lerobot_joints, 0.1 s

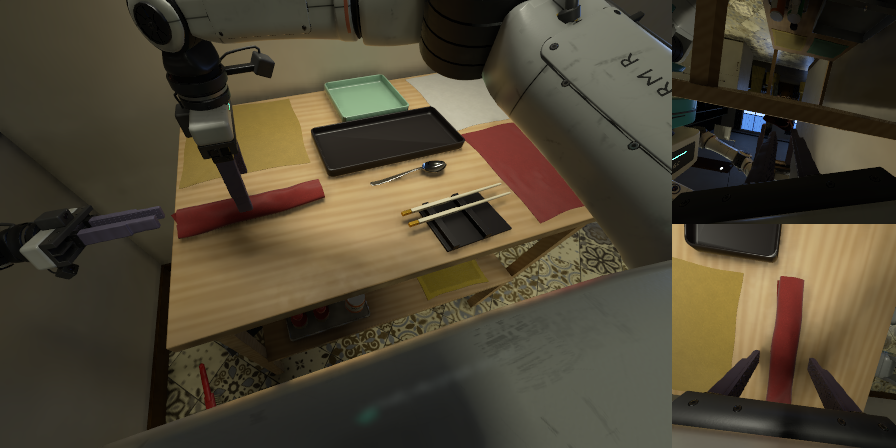R joints 105 -3 -107 60 112 -82 -31, 516 46 73, 0 1 -100, -100 0 0, 88. L joints 73 41 -121 39 22 95 74, 525 224 31, 0 -100 -3, 94 1 -34, 25. Torso joints 315. Base. Head -17 54. Camera 140 -22 424, 56 -17 -81, -30 -96 0
{"right_j1.pos": 104.9, "right_j2.pos": -3.3, "right_j3.pos": -107.0, "right_j4.pos": 59.8, "right_j5.pos": 112.5, "right_j6.pos": -82.2, "right_j7.pos": -30.6, "right_grip.pos": 69, "left_j1.pos": 73.0, "left_j2.pos": 41.1, "left_j3.pos": -121.1, "left_j4.pos": 39.1, "left_j5.pos": 21.7, "left_j6.pos": 94.8, "left_j7.pos": 73.6, "left_grip.pos": 20, "t1.pos": 314.7, "forward.pos": 0.0, "left.pos": 0.0, "turn_left.pos": 0.0, "pan.pos": -17.2, "tilt.pos": 54.3}

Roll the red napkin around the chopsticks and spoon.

{"right_j1.pos": 104.7, "right_j2.pos": -3.2, "right_j3.pos": -107.1, "right_j4.pos": 59.9, "right_j5.pos": 112.3, "right_j6.pos": -82.0, "right_j7.pos": -30.5, "right_grip.pos": 69, "left_j1.pos": 73.0, "left_j2.pos": 41.1, "left_j3.pos": -121.2, "left_j4.pos": 39.1, "left_j5.pos": 21.7, "left_j6.pos": 94.8, "left_j7.pos": 73.6, "left_grip.pos": 20, "t1.pos": 314.6, "forward.pos": -0.2, "left.pos": 0.0, "turn_left.pos": 0.0, "pan.pos": -17.2, "tilt.pos": 54.3}
